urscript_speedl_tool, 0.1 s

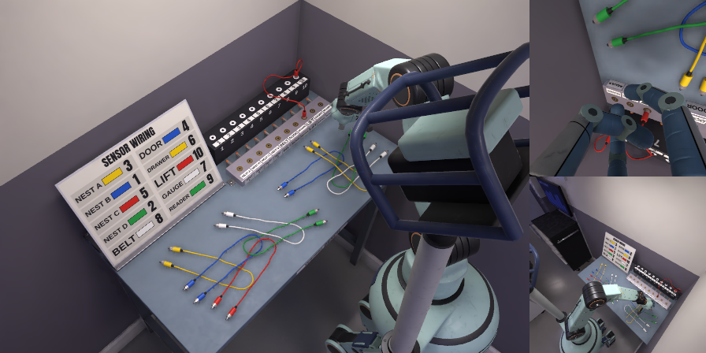R 267 1120 1081, 9 85 53, -95 22 -20, 26, tips 0 28 102, 15 9 147, -15 8 147. Base. Camera 1240, 0 80 60, 100 0 0

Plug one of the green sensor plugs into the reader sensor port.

speedl(in_tool([0.109, -0.052, 0.022, 0.21, 0.15, -1.04]), a=5)
rq_move(208)
set_thumb([0.000, 0.000, 0.000])
set_index([0.000, 0.000, 0.000])
set_middle([0.000, 0.000, 0.000])
set_base([0.000, 0.000, 0.00])
